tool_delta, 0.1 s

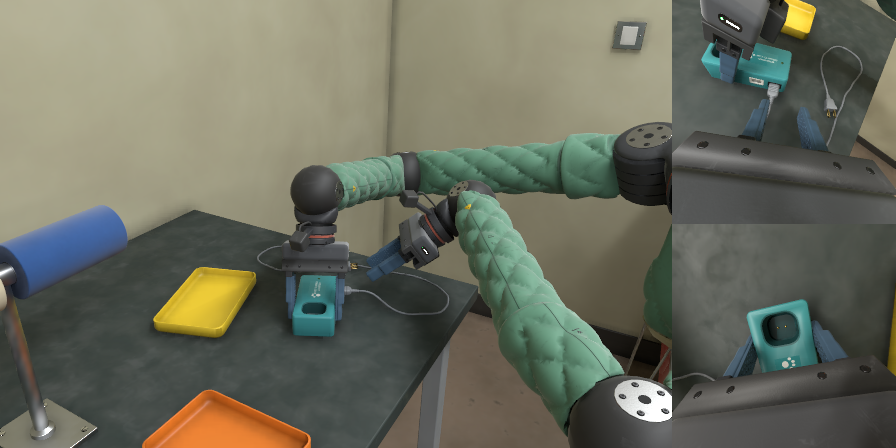R -35 532 804, -2 95 -33, -100 0 6, 70. L 72 496 897, -79 62 4, 6 0 100, 40. Camera 556, 0 41 91, 100 0 0

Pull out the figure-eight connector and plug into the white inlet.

R500500500500500500490 L501496506
